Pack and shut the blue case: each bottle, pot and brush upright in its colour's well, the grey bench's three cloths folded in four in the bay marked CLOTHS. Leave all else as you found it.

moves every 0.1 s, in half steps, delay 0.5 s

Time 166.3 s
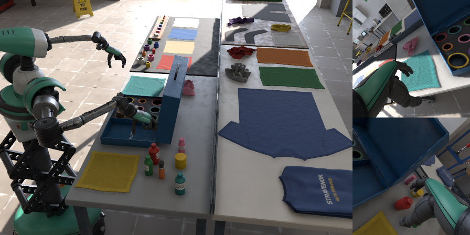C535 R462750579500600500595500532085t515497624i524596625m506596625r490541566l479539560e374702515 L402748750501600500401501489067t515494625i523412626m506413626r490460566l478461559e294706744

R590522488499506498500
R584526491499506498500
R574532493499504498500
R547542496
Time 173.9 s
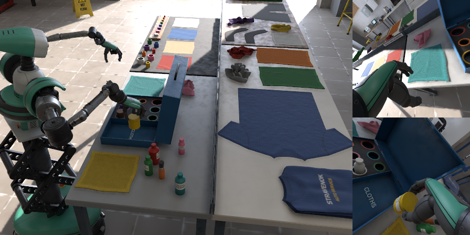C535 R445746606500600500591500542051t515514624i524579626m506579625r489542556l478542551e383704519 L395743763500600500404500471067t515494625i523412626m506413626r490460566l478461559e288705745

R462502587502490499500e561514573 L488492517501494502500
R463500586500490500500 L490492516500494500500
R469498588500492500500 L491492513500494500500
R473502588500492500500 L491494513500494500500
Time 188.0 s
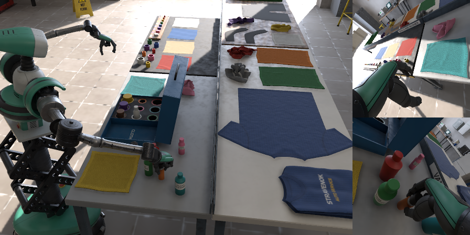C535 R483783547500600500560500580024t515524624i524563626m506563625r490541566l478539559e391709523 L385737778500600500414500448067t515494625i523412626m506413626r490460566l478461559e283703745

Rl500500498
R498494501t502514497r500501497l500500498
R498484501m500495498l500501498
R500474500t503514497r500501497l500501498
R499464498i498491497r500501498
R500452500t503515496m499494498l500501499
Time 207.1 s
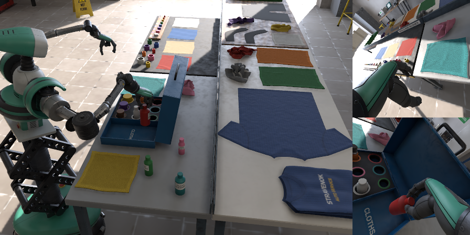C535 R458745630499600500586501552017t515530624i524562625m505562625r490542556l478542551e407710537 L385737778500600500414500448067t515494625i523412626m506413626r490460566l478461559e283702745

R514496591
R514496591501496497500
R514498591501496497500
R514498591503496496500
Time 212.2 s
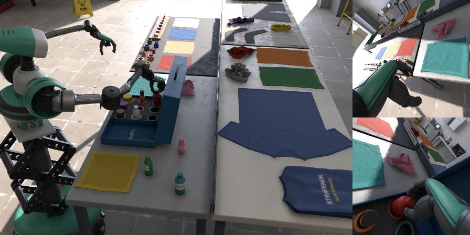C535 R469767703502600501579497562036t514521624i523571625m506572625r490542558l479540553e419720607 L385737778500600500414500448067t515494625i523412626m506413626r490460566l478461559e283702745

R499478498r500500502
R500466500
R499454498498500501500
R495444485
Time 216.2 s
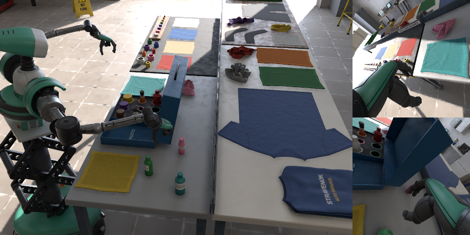C535 R483753572491599507563500577048t515516624i524578625m506578625r490541566l478539559e391706523 L385737778500600500414500448067t515494625i523412626m506413626r490460566l478461559e283702745

R539518541
R530512530
R520508519
R509504509
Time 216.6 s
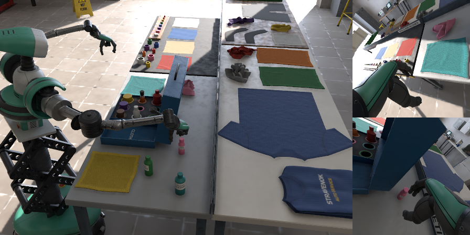C535 R500757578488599509560500580048t515516624i524578625m506578625r490541566l478539559e409711541 L385737778500600500414500448067t515494625i523412626m506413626r490460566l478461559e283702745

hold
hold
hold
hold
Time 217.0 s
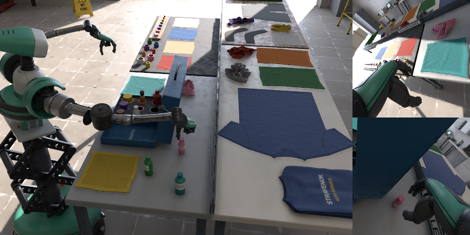C535 R508760587489599509560500580048t515516624i524578625m506578625r490541566l478539559e418713556 L385737778500600500414500448067t515494625i523412626m506413626r490460566l478461559e283702745

R498506505
R495514509
R493522514
R492528517e493504486
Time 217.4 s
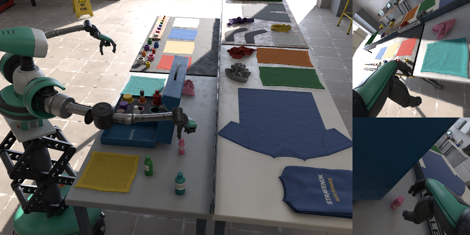C535 R509761587489599509560500580048t515516624i524578625m506578625r490541566l478539559e419713558 L385737778500600500414500448067t515494625i523412626m506413626r490460566l478461559e283702745

R492530517
R493528512
R495526509
R497524504
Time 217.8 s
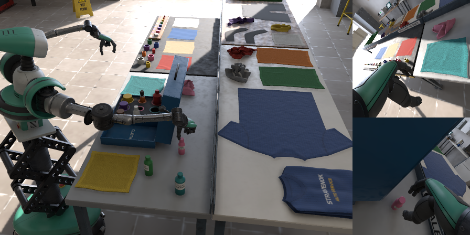C535 R508764589489599508560500580048t515516624i524578625m506578625r490541566l478539559e418714557 L385737778500600500414500448067t515494625i523412626m506413626r490460566l478461559e283702745

R498520501
R500516500
R500508500
hold
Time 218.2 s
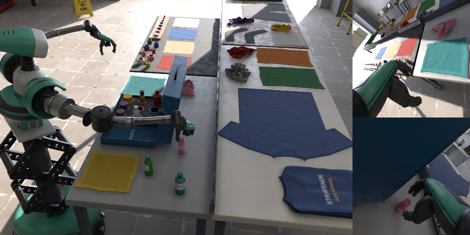C535 R507770592489599508560500580048t515516624i524578625m506578625r490541566l478539559e417716555 L385737778500600500414500448067t515494625i523412626m506413626r490460566l478461559e283702745

hold
R500500500t500503500i500498500m500497500
Rt500505500i500495500m500495500
Rt500505500m500495500
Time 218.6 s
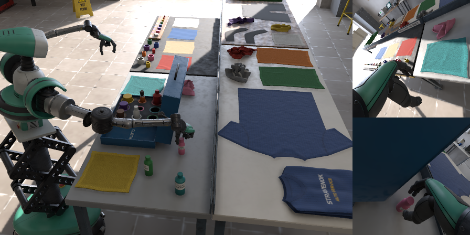C535 R507774592489599508560500580048t515516624i524578625m506578625r490541566l478539559e417717556 L385737778500600500414500448067t515494625i523412626m506413626r490460566l478461559e283702745

Rt500504500i500496500m500495500
Rt500504500i500496500m500495500
Ri500496500m500495500
Rt500504500i500496500m500495500
Rt500504500i500496500m500495500
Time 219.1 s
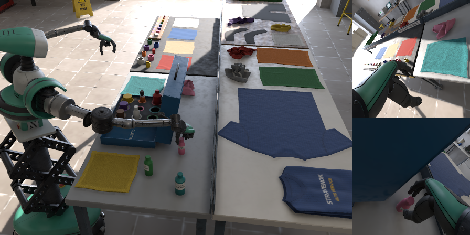C535 R507774592489599509560500580041t515519624i524575625m506575625r490541566l478539559e417717556 L385737778500600500414500448067t515494625i523412626m506413626r490460566l478461559e283702745

Rt500504500i500496500m500495500
Rt500504500i500496500m500495500
Rt500504500i500496500m500495500
Rt500504500i500496500m500495500
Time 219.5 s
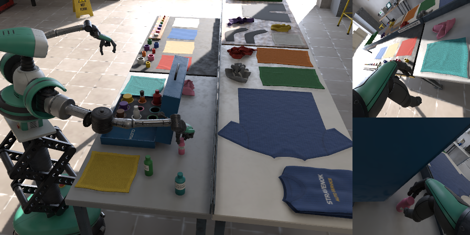C535 R507774592489599509560500580032t515523624i524570625m506569625r490541566l478539559e417717556 L385737778500600500414500448067t515494625i523412626m506413626r490460566l478461559e283702745

Rt500499500i500496500m500500499
Ri500496500m500500499
Rt500505499i500499500m500497499
Rt501511497i500498499m500494498r500500498l501500499
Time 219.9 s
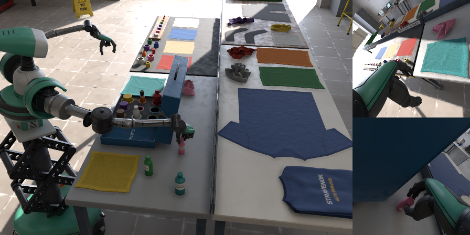C535 R507774592489599509560500580022t515527624i524565625m506563626r490541566l478539559e417717556 L385737778500600500414500448067t515494625i523412626m506413626r490460566l478461559e283702745

Rr500500497l501500497
Rt501511498i499497499m500494498
Ri499496499r500500497l501500497
Rt500511498m499493498r500500497l501500498
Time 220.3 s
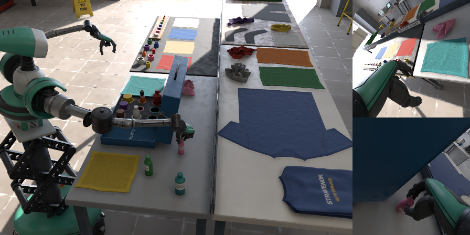C535 R507774592489599509560500580021t515526625i524562626m506562625r490541566l478539559e417717556 L385737778500600500414500448067t515494625i523412626m506413626r490460566l478461559e283702745

Rt500511497l500500498
R500498500i499495498r499500497l500500498
R498490496m500493497l500500498
R498480492t500512497r500500497l500501498
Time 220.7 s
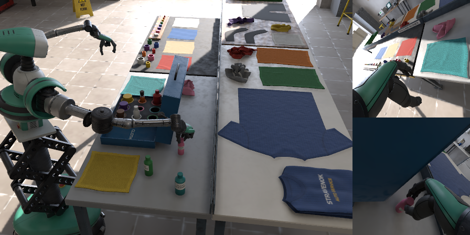C535 R507774592489599509560500580018t516529624i524562625m507561625r491540563l479539557e417717556 L385737778500600500414500448067t515494625i523412626m506413626r490460566l478461559e283702745

R498472486r500501497l500501498
R494466483
R485460469500502500500t500513496m500492497l500501499
R478458453500504500500t500515496i499495499r500501499
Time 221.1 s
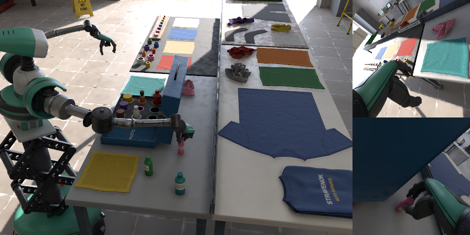C535 R506774592489599508560500580018t516529624i524562625m506561626r490540560l479539554e417717556 L385737778500600500414500448067t515494625i523412626m506413626r490460566l478461559e283702745

R468454442501506497500l500501499
R456452439503508496500t499514496m499491496r500501499
R437458452502508499500i499494498r499501499
R423466472500508500500
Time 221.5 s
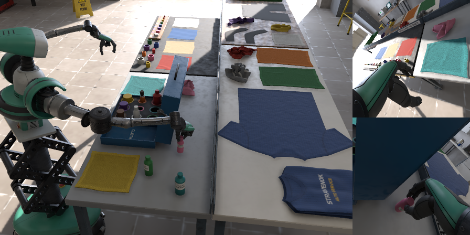C535 R506768589489599509560500580018t516529625i523562625m506561626r490541557l479540552e416715553 L385737778500600500414500448067t515494625i523412626m506413626r490460566l478461559e283702745

R413476495500508500500
R408484511501508502500
R407488518501506502500
R407490520501506502500e429488458
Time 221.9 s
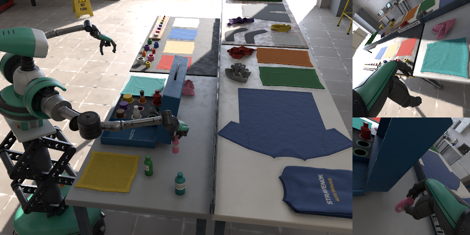C535 R498758577492599510564498576017t516530624i523562625m506561626r490542556l478541551e408711539 L385737778500600500414500448067t515494625i523412626m506413626r490460566l478461559e283702745

R410490525501508502500
R417488535501508502500
R435492555501506502500
R459494577501504502500
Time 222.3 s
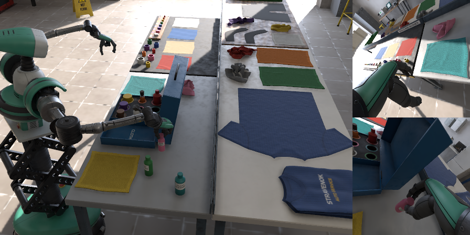C535 R479753576493599510569498572017t515529624i523562625m506561626r489542556l478541551e391706523 L385737778500600500414500448067t515494625i523412626m506413626r490460566l478461559e283702745

R483498590499504503500
R500496593
R507498594500502500500
R508498591
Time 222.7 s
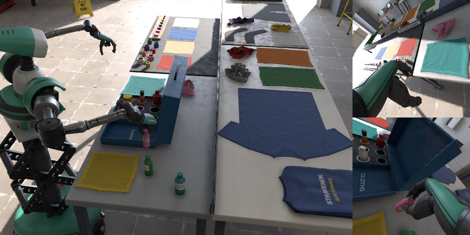C535 R461751582493599511573497568017t515529624i523562625m506561626r489542556l478541551e376703516 L385737778500600500414500448067t515494625i523412626m506413626r490460566l478461559e283702745

R506498592500502500500
R506496592502504499500
R507498594
R509498593500502500500
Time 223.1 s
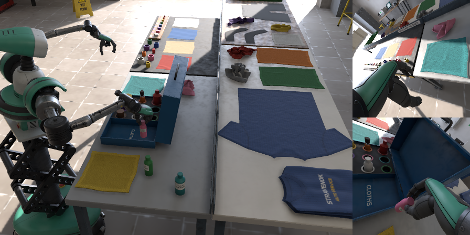C535 R458750602493599511575498567017t515529624i523562625m506561626r489542556l478541551e382703518 L385737778500600500414500448067t515494625i523412626m506413626r490460566l478461559e283702745

R508498591500504500500
R506498592
R506498592
R506498592499502498500e545514576
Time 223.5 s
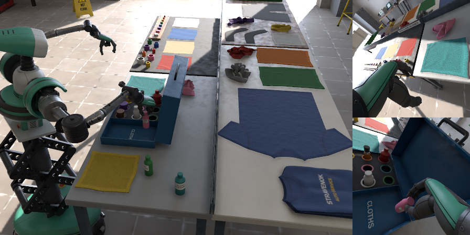C535 R459750622493599511576498565017t515529624i523562625m506561626r489542556l478541551e396707527 L385737778500600500414500448067t515494625i523412626m506413626r490460566l478461559e283702745

R504496593501504497500e540508580
R499496591502504499500e534504577
R485500589
R470500585500502500500
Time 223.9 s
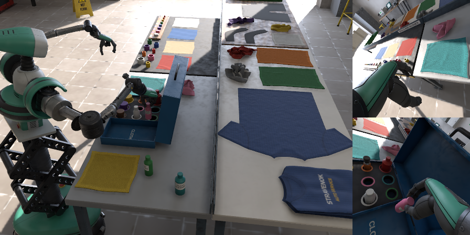C535 R461750642493599511577498564017t515529624i523562625m506561626r489542556l478541551e409712541 L385737778500600500414500448067t515494625i523412626m506413626r490460566l478461559e283702745

R450498577t498514496r500501500
R438500565
R434502556501500497500
R439510549
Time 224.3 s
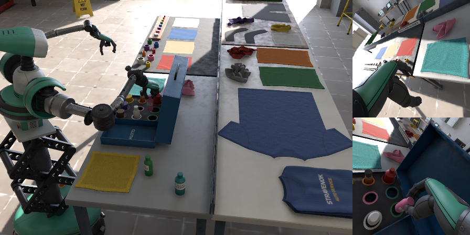C535 R462750662493599512578498562017t515529624i523562625m506561626r489542556l478541551e418715558 L385737778500600500414500448067t515494625i523412626m506413626r490460566l478461559e283702745

R458526533
R480538514
R493536503
R497524499
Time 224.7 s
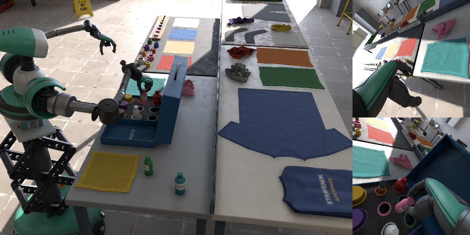C535 R451750678493599512579498561017t514529624i523562625m506561626r490543556l478541551e422716571 L385737778500600500414500448067t515494625i523412626m506413626r490460566l478461559e283702745

R499512498
hold
R500500500t500514496i500495499m500490495
hold
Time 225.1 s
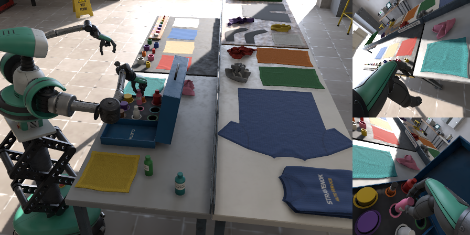C535 R443756684494599512579497561017t514529624i523562625m506561626r490543556l478541551e422719577 L385737778500600500414500448067t515494625i523412626m506413626r490460566l478461559e283702745

hold
hold
R500506500498500501500e501494502
R501516502
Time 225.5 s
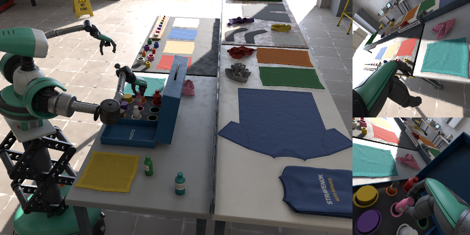C535 R443758684494599512579497562017t514529624i523562625m506561626r490543556l478541551e422720577 L385737778500600500414500448067t515494625i523412626m506413626r490460566l478461559e283702745

R502518504
R499518503498500501500
R500514500
R500514500
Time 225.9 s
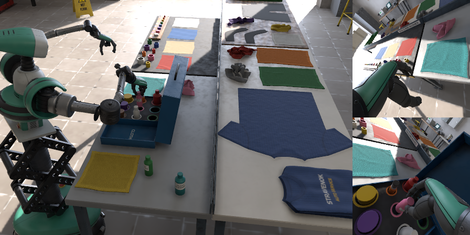C535 R443759684494599512579498562017t514529624i524561625m506561625r490543556l478541551e422720577 L385737778500600500414500448067t515494625i523412626m506413626r490460566l478461559e283702745

R500516500
R500516500t501514496
R500514500
R500514500
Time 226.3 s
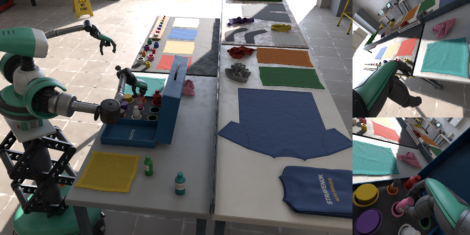C535 R443763685493599510579499562017t514529624i524561625m506561625r490543556l478541551e422721578 L385737778500600500414500448067t515494625i523412626m506413626r490460566l478461559e283702745

R499514498
R499514498
R500514500
R500516500
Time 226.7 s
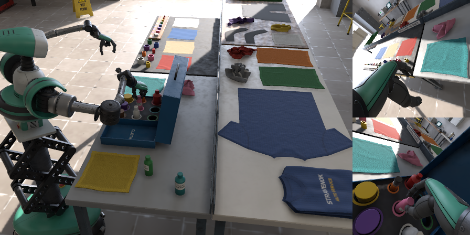C535 R443767685493599510579499561017t515529624i524562625m506561625r490543556l478541551e422722578 L385737778500600500414500448067t515494625i523412626m506413626r490460566l478461559e283702745

R500514500
R500512500
hold
R499504498
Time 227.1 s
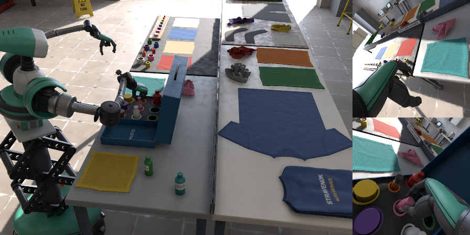C535 R443769684493599510579499562017t515529624i524562625m506561625r490543556l478541551e422723577 L385737778500600500414500448067t515494625i523412626m506413626r490460566l478461559e283702745

hold
hold
R500502500t500507498i499498499m500495498
R500498500t500501500i500501500m500500501
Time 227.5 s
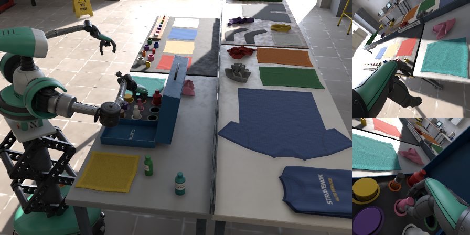C535 R443772685493599511579499562017t515529624i524561625m506561625r490543556l478541551e422725578 L385737778500600500414500448067t515494625i523412626m506413626r490460566l478461559e283702745

Rt500499500m500501500
Rt500499500i500502500m500502500
Rt500498500i500502500m500502499
Rt500498500i500503500m500503500
Rt500492500i500509500m500509500r500498503l500500502
Rt500491500i500511500m500512500r500497504l500499503
